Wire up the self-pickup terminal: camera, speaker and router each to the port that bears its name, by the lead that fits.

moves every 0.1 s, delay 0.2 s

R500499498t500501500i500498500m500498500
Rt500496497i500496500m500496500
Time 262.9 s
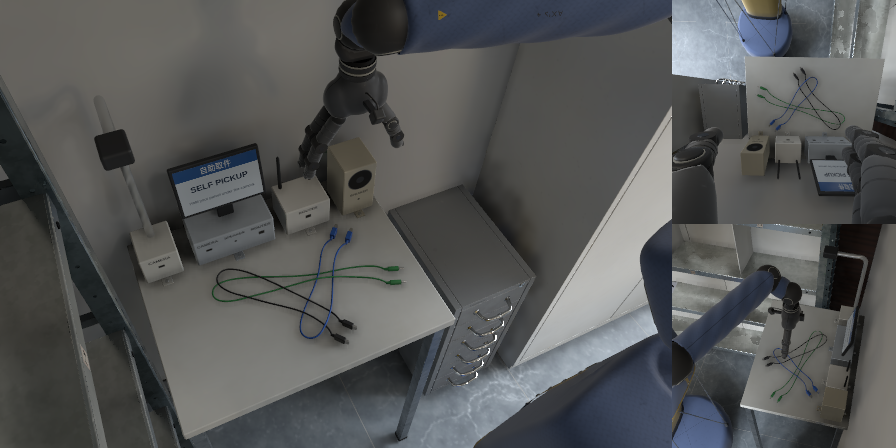C551 R514686445501600500408501460152t500408677i515590678m485590678e627594429

Rt500510504i500479506m500479506
Rt500512504i500476506m500476506
Rt500514505i500476505m500476505
Rt500508502i500475503m500475503
Rt500507501i500475501m500475501
Rt500506501i500475500m500475500
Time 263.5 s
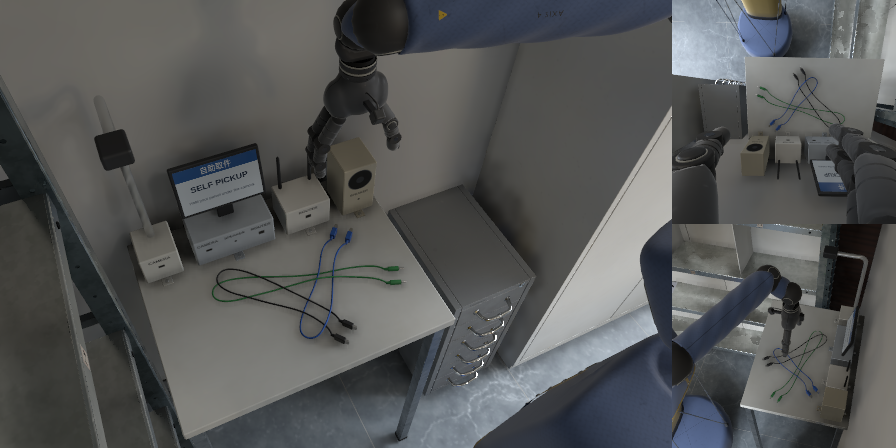C551 R514686445501600500408501460122t500420680i515564684m485564684e627594429

Rt500507500i500476498m500476498
Rt500508500i500476496m500476496
Rt500510500i500477495m500477495
Rt500512499i500477493m500477493
Rt500513499i500479493m500480493
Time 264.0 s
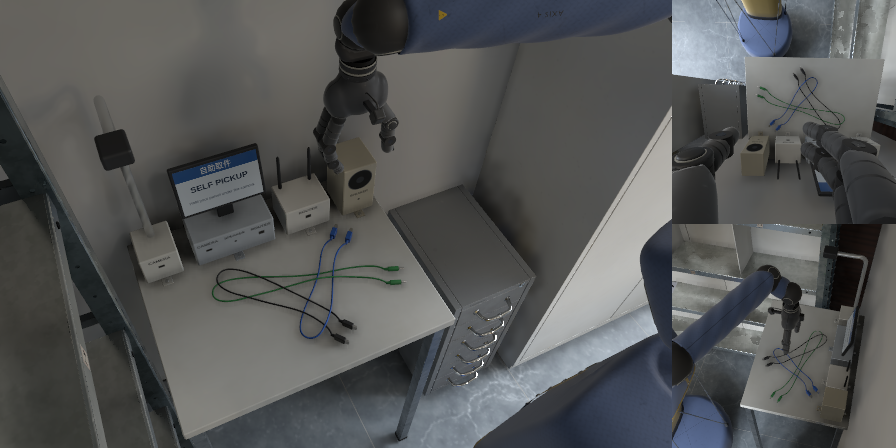C551 R514686445501600500408501460074t500431681i515527683m485527683e627594429

Rt500513498i500484493m500485493
Rt500513497i500489493m500490494
Rt500512496i500493494m500494495
R499498497i500494494
hold
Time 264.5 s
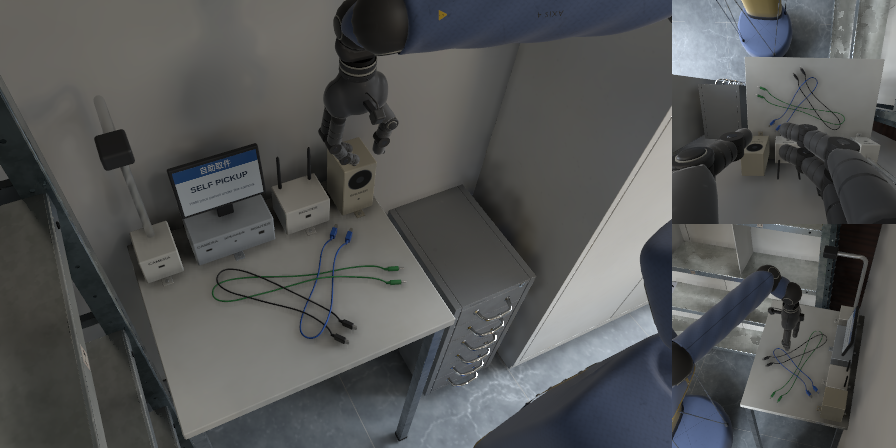C551 R514686445501600500408501460029t500450679i515501672m485502673e627594429

Rt500501500
hold
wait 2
R500497498
R500493498e498495501
R499488498e498490501
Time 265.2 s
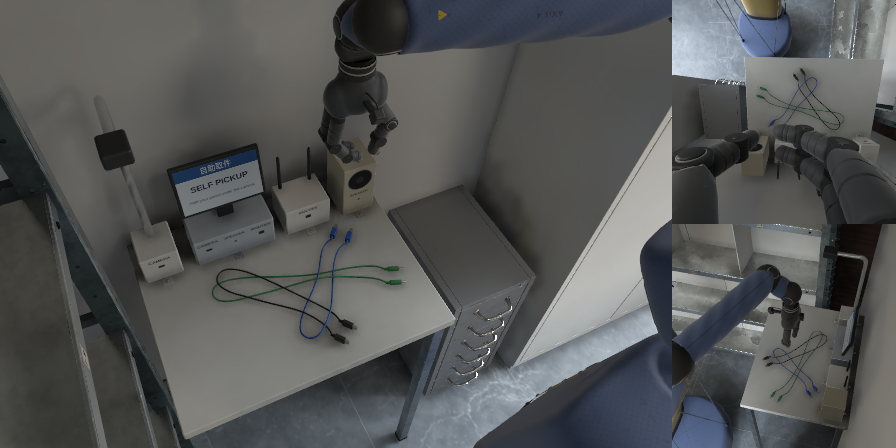C551 R514685445501600500408501460020t500456677i515496668m485500671e627594429

R499484499e498486502
R500482499e498483502
R500478498e498480501
R500474498e498479499
R500474498e497479498
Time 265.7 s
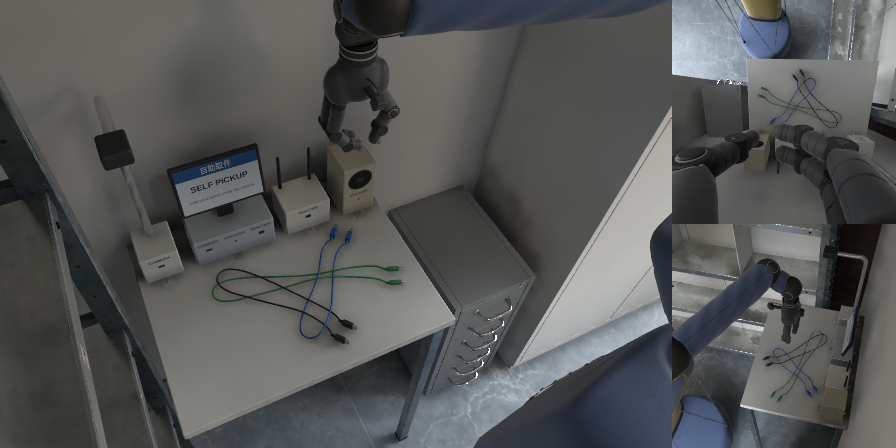C551 R514675445501600500408501460020t500456677i515496668m485500671e627585429

R499476498e497480499
R499479499e497481501
R500480499e498481501
R500479499e498481501
R500477498e498481500
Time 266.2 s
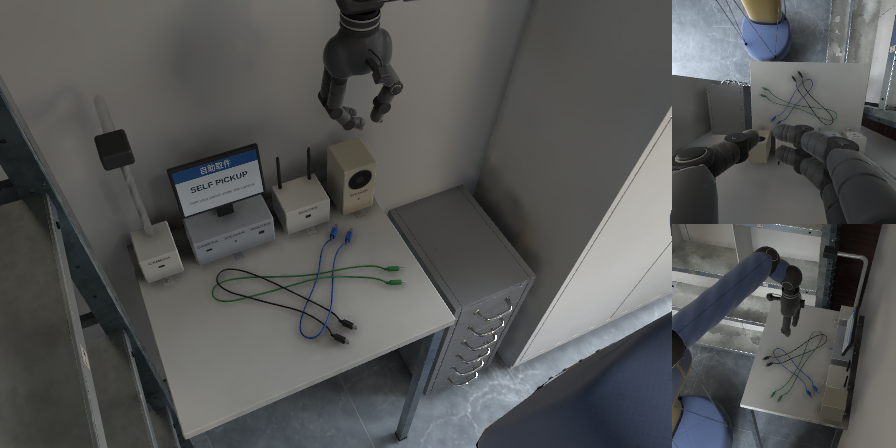C551 R514663445501600500408501460020t500456677i515496668m485500671e627573428

R500479498e498482501
R499480498e498482501
R499481498e497482502
R500479498e498481501
R500479498e498481501
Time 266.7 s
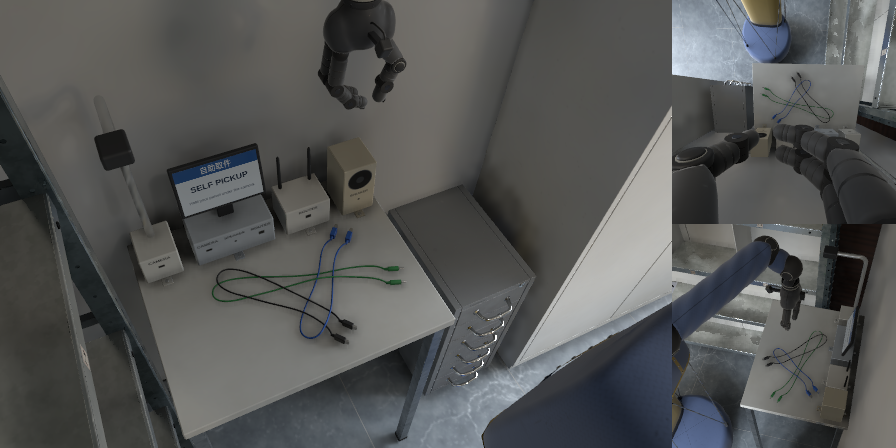C551 R514653445501600500408501460020t500456677i515496668m485500671e627562428

R500478498e498481500
R499479498e497481501
R499478498e497481501
R500480499e498481502
R500479499e498481501
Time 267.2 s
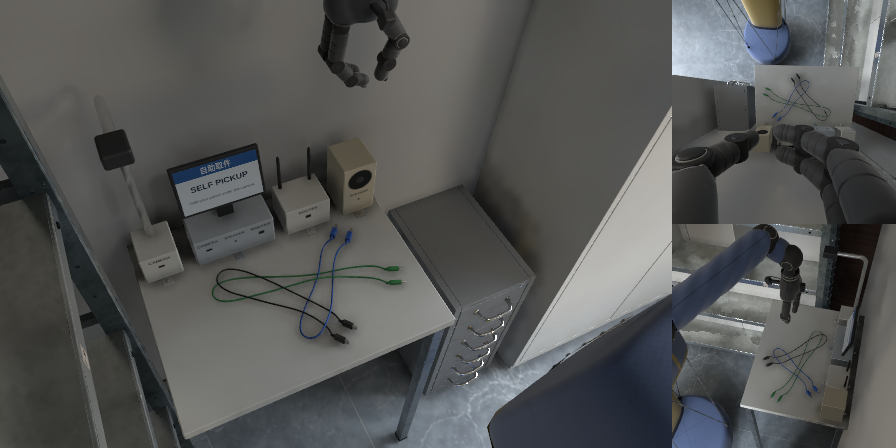C551 R514641445501600500408501460020t500456677i515496668m485500671e627550428

R500479498e498481501
R499479498e497481501
R499478498e497480501
R500478498e498480501
R500479498e498481501
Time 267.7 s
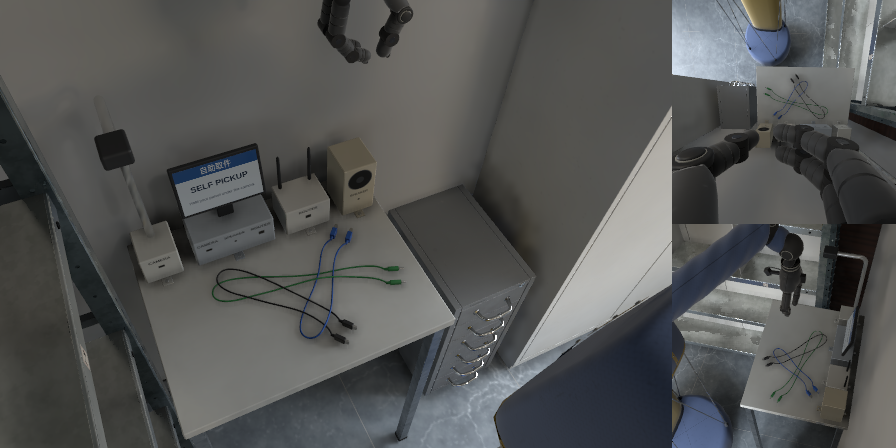C551 R513630445501600500408501460020t500456677i515496668m485500671e627539428

R500478498e497482501
R499479498e497482501
R499480498e498481501
R500481498e498482502
R500484498e498484504
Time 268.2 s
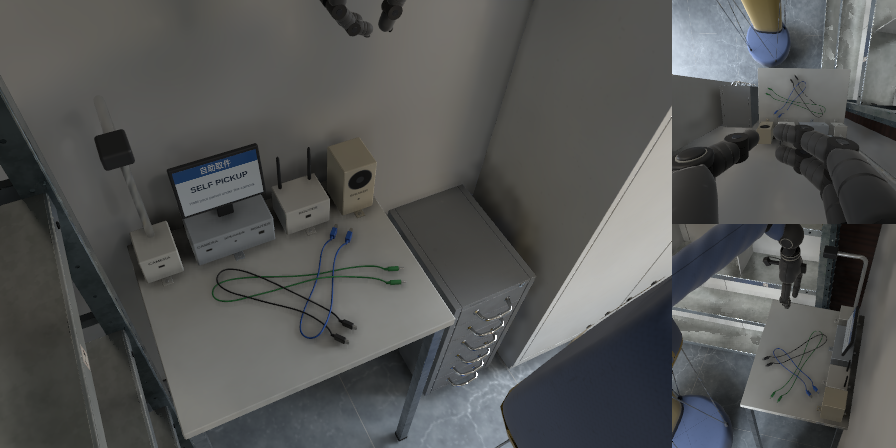C551 R513619445501600500408501460020t500456677i515496668m485500671e627528428

R500489498e498488505
R499493498e498493503
R499496498e497499501
hold
hold
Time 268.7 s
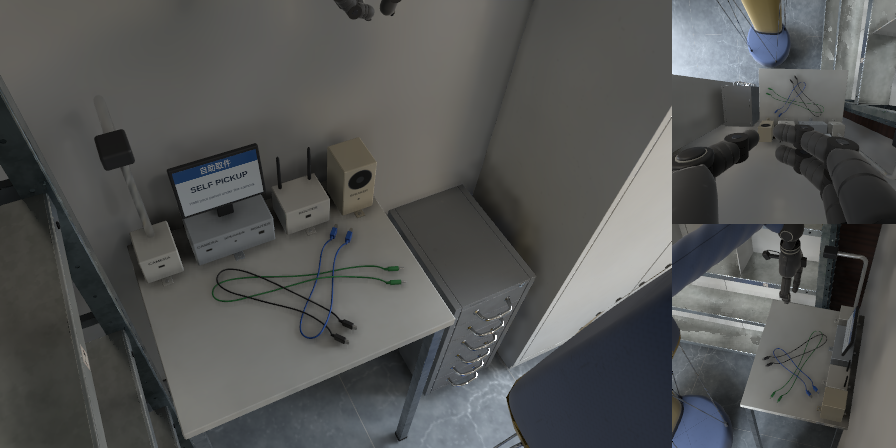C551 R514614445501600500408501460020t500456677i515496668m485500671e627522429

hold
hold
hold
R500500499500499500500
R500504500500498500500
R500508501501496499500
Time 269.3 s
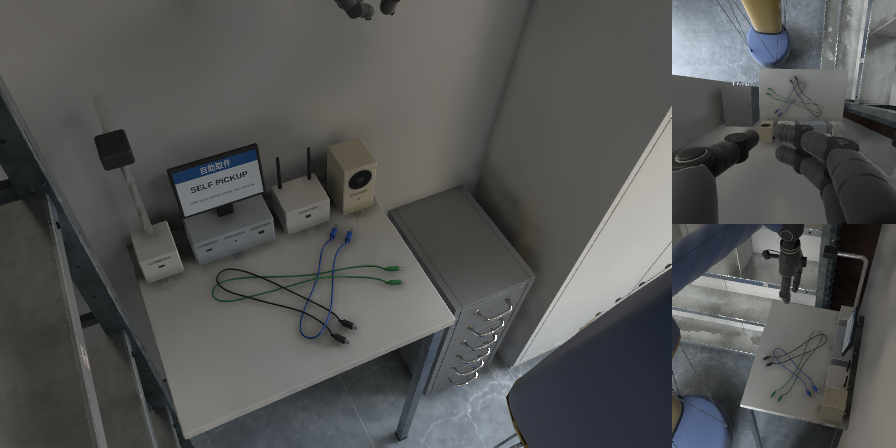C551 R514614445501600500409501459020t500456677i515496668m485500671e627522429

R501512502501493499500
R501517502501490499500e496508511
R502522504501488499500e494511514
R503527505501487498500e494512514
R503531505501484498500e493514515
